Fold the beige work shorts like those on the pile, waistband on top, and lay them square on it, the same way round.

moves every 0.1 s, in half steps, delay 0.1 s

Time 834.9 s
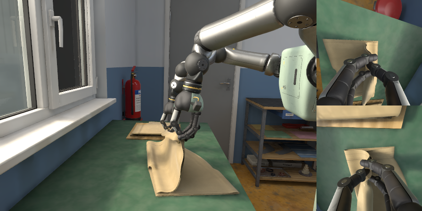C511 R514586526483599499598517506002t500493645i523489639m500512648r477500645e584488566 L520562425483599498402483493000t500502644i523509639m500485647r477503643e572472367

hold
hold
hold
hold
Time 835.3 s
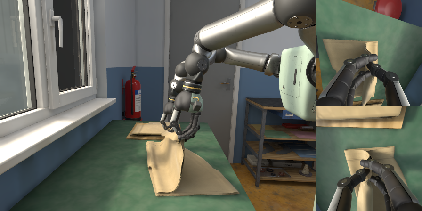C511 R514586526483599499598517506002t500493645i523489639m500512648r477500645e584488566 L520562425483599498402483493000t500502644i523509639m500485647r477503643e573472367

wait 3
R506500501500500503500 L511502501500500503500
R508502501499500506500 L521508504499500506500
R510504502499500506500 L528514503499500506500
R510506502499500506500 L531516503499500506500
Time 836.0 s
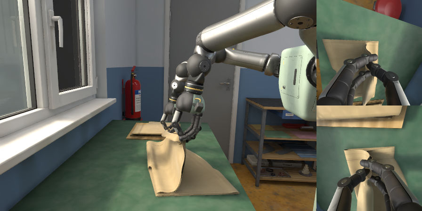C511 R515586526481598499598519506002t500493645i523489639m500512648r477500645e585488568 L522563425481598498402481493000t500502644i523509639m500485647r477504643e573473365

R510508502499500508500 L532518502501500507500r500507496
R510508502499500508500 L534522504500500510500
R513508503499500508500 L537524504500500510500
R513510503500500510500 L539524504499500508500
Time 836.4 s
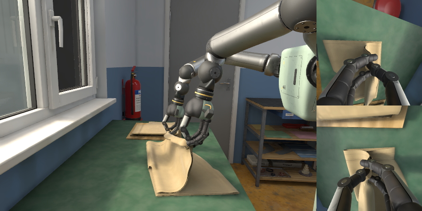C511 R516588526476597499597525506002t500493644i523489639m500512648r477500645e587489572 L529568426475597498403475493000t500502644i523509639m500485647r477505642e574475363

R513510503499500511500 L541528503500500510500
R511510501499500511500 L539530504499500511500
R513512503499500511500 L538532503499500511500e491508508
R513512503499500511500 L537534504499500511500
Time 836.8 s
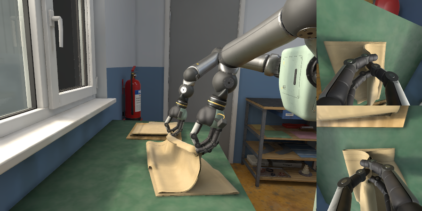C511 R518591526468595498594532506001t500493644i523489639m500512648r477500645e589491577 L537575426468595497406467494000t500501644i523509639m500485647r477506642e573478362

R511512504499500511500 L537536504499500511500
R510512502499500511500 L535536502499500511500
R510514502499500511500 L532536502500500513500
R511512501499500511500 L531536503500500513500
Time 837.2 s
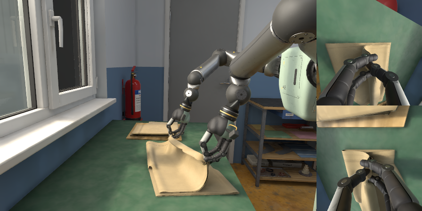C511 R520594527460592497591540506001t500493644i523489639m500512648r477500645e591493580 L544583427460591497409459494000t500501644i523509639m500485647r477506642e569481366

R510512502499500511500 L530536502499500511500
R508512504499500511500 L527534504500500510500
R510512502499500511500 L524534504500500510500e470522542
R510510502499500511500 L521532501499500511500
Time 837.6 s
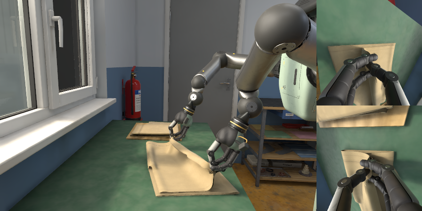C511 R521597527453588497588547506001t500493644i523489639m500512648r477500645e593496584 L550591428452588497412452494000t500501644i523509639m500485647r477506642e562486375

R507510502500502510500 L521532501499500508500
R507510502499502508500 L518530501499500508500
R507508499499500508500 L514528499499500508500
R504508502499500508500 L514524501499500508500
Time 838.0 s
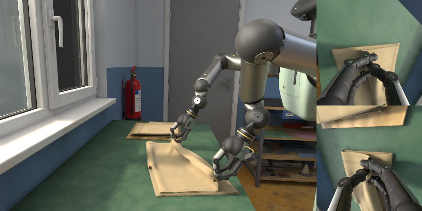C511 R523599527447585497584553505001t500493644i523489639m500512648r477500645e594499586 L553598428446584496416446495000t500501644i523509639m500485647r477506642e556492386

R504506502499500506500 L511520501e482516554
R504504502499500506500 L508516501499500506500e486506547
R504502502 L506508501
hold
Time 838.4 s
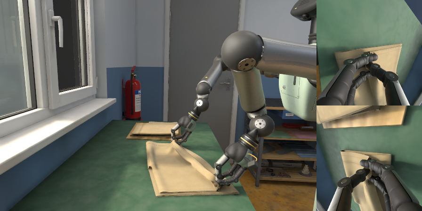C511 R523601527443582496582557505001t500493644i523489639m500512648r477500645e595500587 L555602428443582496418443495000t500501644i523509639m500485647r477506642e553495396

R500498500
hold
hold
hold
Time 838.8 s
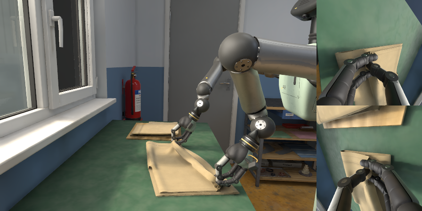C511 R523601527443582496582557505001t500493644i523489639m500512648r477500645e595500587 L555603428443582496418443495000t500501643i523509639m500484647r477506642e553495397

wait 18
R501496502 L504496499502500499500t500475482
R501492502500500497500t500520487i500507503m500485493r500494496 L504494499500500497500t500483488i500494502m500516494r500498500
R502492499501500494500t500500496i500523506m500500497r500510500 L504494499501500494500t500505498i500480506m500502498r500482504
R500492500501502494500t500481500i500529507m500513499r500519501 L504494499501500494500t500524501i500466507m500490499r500474504
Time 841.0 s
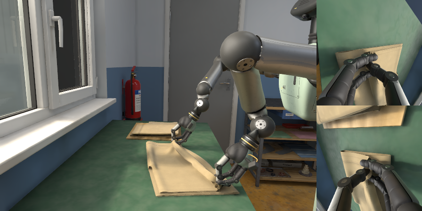C511 R523600527444583496583556506002t500493644i523492640m500513648r477501645e595499586 L555602428444583496417444495000t500501643i523507640m500484647r477505642e554494392

R501494502501502494500t500476501i500532505m500515499r500525501 L504494499501500494500t500527501i500472505m500488499r500469504
R503494500501500492500t500474502i500529503m500516500r500525501 L504494502501500492500t500529502i500475502m500486500r500476502
R503496500500500490500t500486501i500523501m500512500r500514501 L503496500501500492500t500516501i500487501m500493501r500487501
R503496497500500490500t500495500i500517499r500505500 L503498500501500492500t500507500i500494500
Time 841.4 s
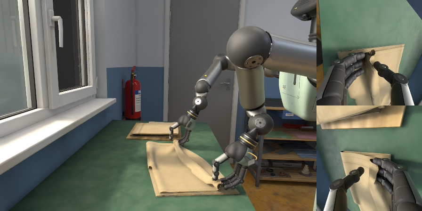C511 R523600528449586497586551505038t500472645i523526646m500528646r477527647e594498585 L555601428449586497414449494036t500526645i523475646m500473646r477474646e556492385

R504498499501500489500i500505500m500502500 L506498501501500489500t500501500
R504498499501500489500t500501500i500496500m500497500 L508498501501500486500m500501500e521506450
R508498501501500486500i500492501m500496500r500499500 L511500501502500483500
R511498501501500482500 L514500499502500483500e520512458
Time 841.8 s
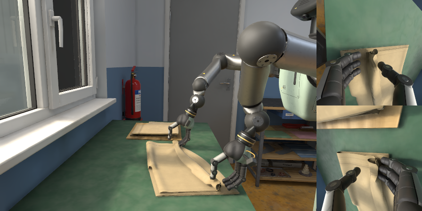C511 R524600528456590497590544506043t500470645i523533646m500531646r477529647e592497583 L556601428457590497410457494040t500530645i523472646m500472647r477472646e560492376

R511498501502500480500i500496500m500498500 L517498502502500483500e518510462
R514500501502500480500 L518500501502500480500e518506468
R514498501501500482500 L520500499502500480500e515502475
R517498502501500482500 L521500501502500483500e512508480
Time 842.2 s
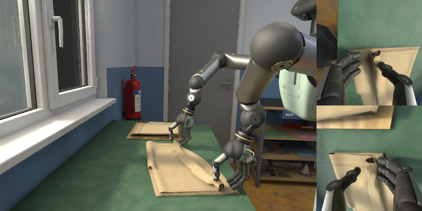C511 R527600528470595498595530506040t500470645i523528647m500528646r477528647e590495579 L560602428470595498405470494040t500530645i523472646m500472647r477472646e564494369

R520498502500500484500 L524498501500500484500e509512482
R520500502501500486500 L527498501500500484500e507512487
R523498502501500486500 L532498502500500484500
R527498501500500484500e494494489 L537498501501500486500
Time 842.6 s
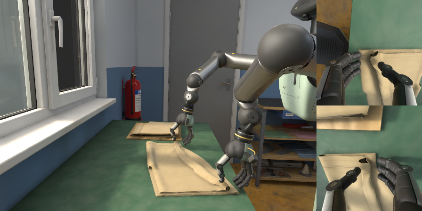C511 R531600528481598499598519506040t500470645i523528647m500528646r477528647e589494577 L565602428482598499402482493040t500530645i523472646m500472647r477472646e566495366

R528498503501500486500e494492489 L535498502501500486500
R528496503501500489500e495494491 L530500502500500487500
R525498503501500489500 L524500501500500487500
R521498504500500490500 L517498502501500486500
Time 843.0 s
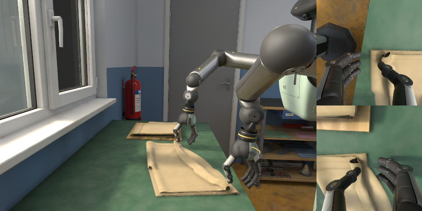C511 R537599529491600500599509506040t500470645i523528647m500528646r477528647e588492576 L572602428492600499401492494040t500530645i523472646m500472647r477472646e566496365

R518494501499500493500 L507494502503500487500
R514486499501500494500 L503488503501500489500
R513478497501500494500 L501480502500500487500
R512470496 L500474503500500487500
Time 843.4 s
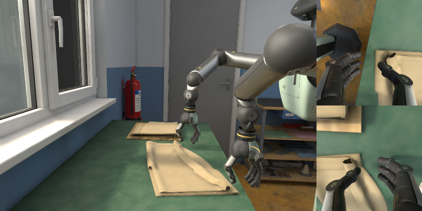C511 R540598529497600500600503506040t500470645i523528647m500528646r477528647e588491576 L574600429501600500400502493040t500530645i523472646m500472647r477472646e568494363

R512462493500500497500 L499466506501500489500
R511456494500500497500 L499462506500500490500
R509454492500500497500 L498458507500500490500
R507454492500500497500 L496458508500500490500e502470506
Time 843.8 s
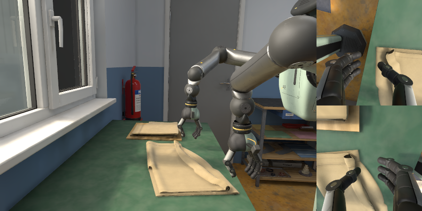C511 R542590528499600500600501506040t500470645i523528647m500528646r477528647e590486576 L573593429510599501401510493040t500530645i523472646m500472647r477472646e569490362

R503470495 L498474504501500494500e504474505
hold
L503498500
hold
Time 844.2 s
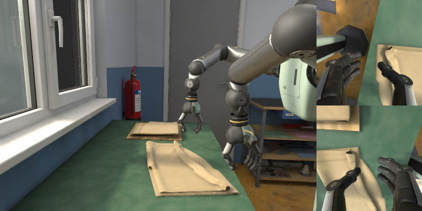C511 R542585527500600500600500506040t500470645i523528647m500528646r477528647e590484576 L573588430514599501401514494040t500530645i523472646m500472647r477472646e570487362

R502498499t500498500i500502500m500502500r500502500 L501498502500502500500t500502500i500498500m500498500r500498500
R493500495500508500500t500494500i500505500m500505500r500506500 L491500505500508500500t500506500i500494500m500495500r500494500
R487500490500516500500t500491500i500509500m500509500r500509500 L481500508501516502500t500509500i500491500m500491500r500491500
R483502488500520500500t500489500i500511500m500511500r500511500 L475498510501520502500t500511500i500489500m500489500r500489500
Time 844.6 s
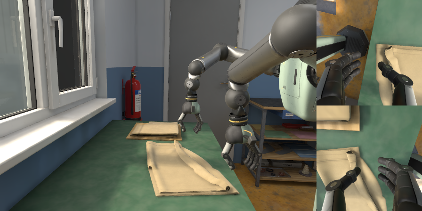C511 R541585526500600500600500502045t500468645i523531647m500531646r477531647e589485574 L571588431514599501401514498045t500532645i523469646m500469647r477469646e569487364

R482500487500522500500t500488500i500512500m500512500r500512500 L475498510501520502500t500512500i500488500m500488500r500488500
R483500485498522501500t500487500i500512500m500512500r500512500 L475498510503522503500t500513500i500488500m500488500r500488500
R483500485498520501500t500487500i500512500m500512500r500512500 L475498510504522502500t500513500i500488500m500488500r500488500
R483500485500522500500t500487500i500512500m500512500r500512500 L475498510503522503500t500513500i500488500m500488500r500488500
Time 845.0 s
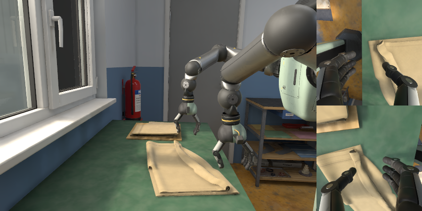C511 R537585522500600500599500486071t500455645i523544647m500544647r477544647e586487570 L565588433512599501402512514071t500545645i523456646m500456647r477456647e567486366

R483500485500522500500t500487500i500512500m500512500r500512500 L475498510503522503500t500513500i500488500m500488500r500488500
R483502485501522502500t500486500i500512500m500512500r500512500 L475498510503522503500t500514500i500488500m500488500r500488500
R483502485501522502500t500485500i500512500m500512500r500512500 L475498510503522503500t500513500i500488500m500488499r500488500e491492518
R483502483500522500500t500486500i500512500m500512500r500512500 L475500510503522503500t500513500i500488500m500488499r500488500e491490520
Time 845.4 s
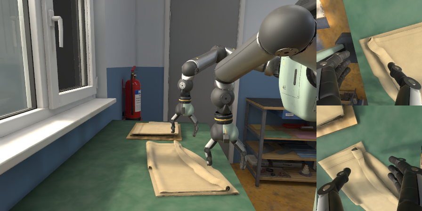C511 R533586519500600500595500470099t500441645i523558647m500558647r477558647e583489566 L559588435511599501405510531099t500559645i523442647m500442647r477442647e565485370

R483502483498522501500t500489500i500512500m500510500r500512500 L475498510503522503500t500512500i500490500m500489500r500490500
R483502483498524501500t500492500i500510499m500508500r500510499 L476498512503522503500i500492500r500492500
R482502484500524500500i500506500m500507500 L474498513501522504500t500505501i500493500m500493500r500493500
R482504484500522500500t500495500 L473498511501524504500t500505500r500496500
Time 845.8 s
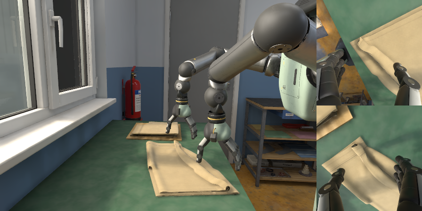C511 R528586515500600500588500453125t500428645i523572647m500571647r477572647e581491561 L553589437509600501412508547125t500572645i523429647m500429647r477429647e564484373

R483504483501524502500i500501500m500502500r500501500e488506469 L473498511503524503500i500498500
R482504481501526502500e488498463 L473500511503524503500
R481504479498526501500e487498459 L472502510501526504500
R480506478498528501500e487504459 L469506512501530504500
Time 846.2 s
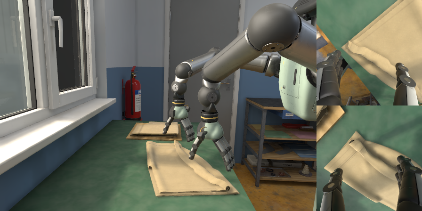C511 R524588511500600500578500437126t500424645i523574647m500574647r477574646e578491554 L546589439507600501422505562126t500576645i523426647m500426646r477426647e562483377

R477508475500530500500e486518457 L466508515501532504500
R477512475500532500500e485526453 L466510515501532504500
R479514474500532503500 L466512515501532504500
R479514474500530503500 L469514515501530504500
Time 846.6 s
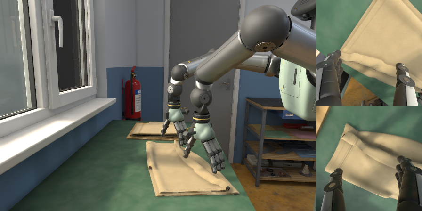C511 R518590505501600500561499421126t500424645i523574646m500574647r477574646e576495545 L538591442504600500439503579126t500576645i523426647m500426646r477426647e559483382

R480512475500530500500 L470514514501528504500
R482514478500526500500 L473516511501526504500
R485514481500522503500 L478516510501522504500
R490512488500518503500 L485514510500518503500
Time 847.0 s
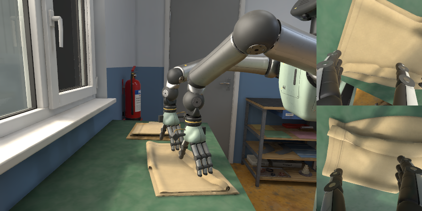C511 R514594500501600500543500410126t500424645i523574646m500574647r477574646e574500536 L531595445502600500457500590126t500576645i523426647m500426646r477426647e557485387

R494510492500512500500 L491512508500512503500
R497510497500508500500 L495510507500508503500
R500510497500506500500 L498508504500506500500
R500508500 L498508504500504500500
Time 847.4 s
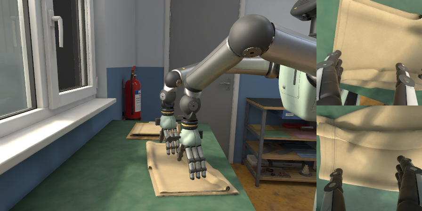C511 R512597498500600500535500406126t500424645i523574646m500574647r477574646e574503532 L529598446500600500466500594126t500576645i523426647m500426646r477426647e556486389

R500508500501504502500 L498508504500504500500
R501508502 L501508504
R503508500 L503508503
L503504500
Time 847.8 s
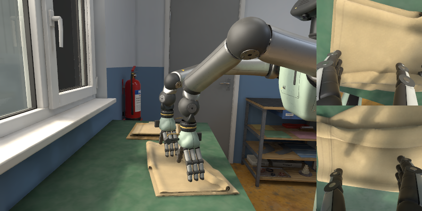C511 R511599497500600501532500405126t500424645i523574646m500574647r477574646e573504531 L528601447501600500468500595126t500576645i523426647m500426646r477426647e556488390

R504500502
hold
hold
R504500502
R504504502 L501502502
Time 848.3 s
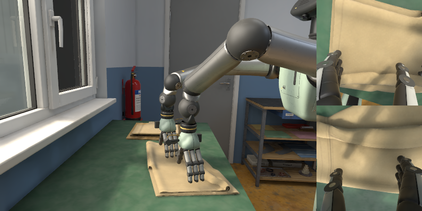C511 R511599497500600501532500405126t500424645i523574646m500574647r477574646e573505531 L528601447501600500468500595126t500576645i523426647m500426646r477426647e556488390

R504508502 L501508502
R503510500 L503510500
R503508500 L503508500
R504504502 L501506502
